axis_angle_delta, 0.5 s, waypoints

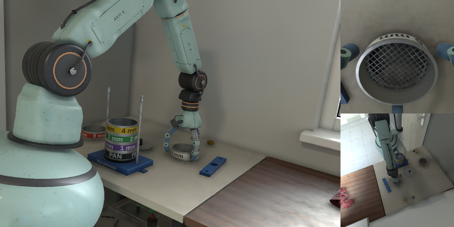R 437 -133 777, 1 0 -100, 60 80 0, 110, tips 0 -62 147, 55 32 147, -55 32 147. Base. Camera -576 -576 1168, 87 44 -23, 47 -88 10

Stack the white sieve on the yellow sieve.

position: 0.0 0.0 0.0; gripper: 9.6; thumb: 0.0 0.4 0.0; index: -0.8 -0.5 0.0; middle: 0.8 -0.4 0.0
base: 0.0 0.0 0.0
